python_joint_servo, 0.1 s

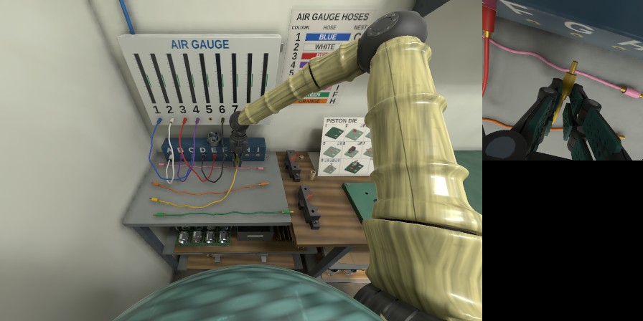R joints 121 24 36 102 -61 -46 64, 751 -119 947, 1 5 -100, -20 -98 -6, 13. Torso joints 713. Base. Camera 130 -16 1565, 70 -14 -70, -19 -98 0
arm.servo_j([2.105, 0.416, 0.626, 1.774, -1.070, -0.802, 1.116])
arm.gripper.move(0.013)
torso.move(0.713)
base.move(0.000, 0.000, 0.000)

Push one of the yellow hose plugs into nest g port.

arm.servo_j([2.070, 0.405, 0.624, 1.738, -1.071, -0.786, 1.090])
arm.gripper.move(0.000)
